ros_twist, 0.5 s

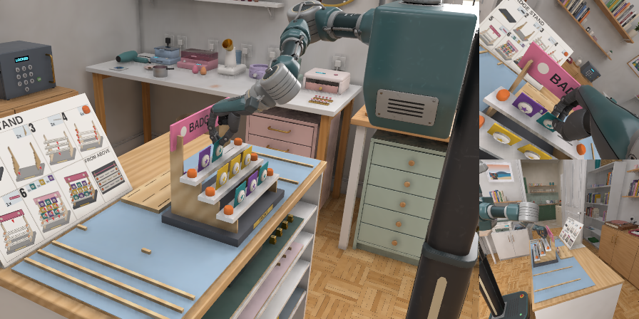R 467 6 205, 25 -5 -97, 97 5 24, 0, tips 14 40 123, 24 53 124, 6 52 124, -10 43 56, -22 42 51. Base. Camera -57 938 624, 41 -82 -40, -89 -46 4

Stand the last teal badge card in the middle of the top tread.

twist: {linear: {x: 0.004, y: -0.012, z: -0.009}, angular: {x: 0.13, y: 0.04, z: 0.00}}
gripper: {position: 0.000}
thumb: {thumb_x: 0.000, thumb_y: 0.000, thumb_z: 0.000}
index: {index_x: 0.000, index_y: 0.000, index_z: 0.000}
middle: {middle_x: 0.000, middle_y: 0.000, middle_z: 0.000}
ring: {ring_x: 0.000, ring_y: 0.000, ring_z: 0.000}
little: {little_x: 0.000, little_y: 0.000, little_z: 0.000}
cmd_vel: {linear: {x: 0.000, y: 0.000}, angular: {z: 0.000}}
